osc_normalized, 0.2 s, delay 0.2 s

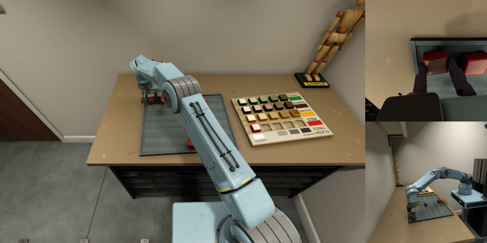R 676 346 32, 0 1 -100, 26 -97 0, 35. Base. Camera 16 183 663, 63 -1 -78, -2 -100 0

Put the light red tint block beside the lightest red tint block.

[-0.032, -0.099, 0.141, 0.000, 0.000, 0.000, 0.99, 0.000, 0.000, 0.000]
